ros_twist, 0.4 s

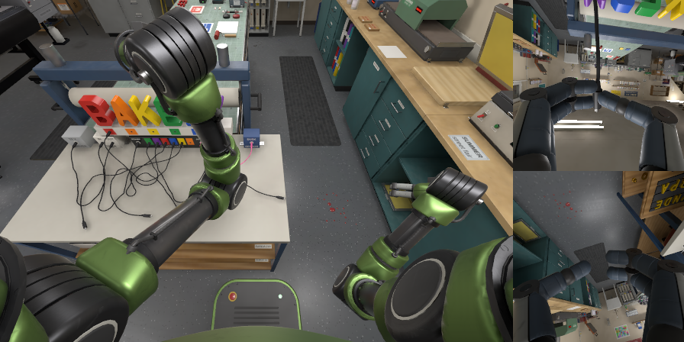R 423 -487 155, 49 12 -86, 11 98 19, 18, tips 0 -18 130, 12 17 130, -12 17 130. L 550 180 543, 92 7 -39, -7 100 1, 2, tips 0 8 125, 12 -10 130, -12 -11 130. Base. Head 0 55. Camera 106 -2 740, 57 0 -82, 0 -100 0

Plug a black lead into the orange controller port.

right_twist: {linear: {x: 0.000, y: 0.000, z: 0.000}, angular: {x: 0.00, y: 0.00, z: 0.00}}
right_gripper: {position: 0.018}
right_thumb: {thumb_x: 0.000, thumb_y: 0.000, thumb_z: 0.000}
right_index: {index_x: 0.000, index_y: 0.000, index_z: 0.000}
right_middle: {middle_x: 0.000, middle_y: 0.000, middle_z: 0.000}
left_twist: {linear: {x: -0.013, y: 0.189, z: 0.002}, angular: {x: -0.02, y: 0.00, z: 0.59}}
left_gripper: {position: 0.000}
left_thumb: {thumb_x: 0.000, thumb_y: 0.000, thumb_z: 0.000}
left_index: {index_x: 0.000, index_y: 0.000, index_z: 0.000}
left_middle: {middle_x: 0.000, middle_y: 0.000, middle_z: 0.000}
cmd_vel: {linear: {x: 0.000, y: 0.000}, angular: {z: 0.000}}
head: {pan: 0.00, tilt: 0.00}
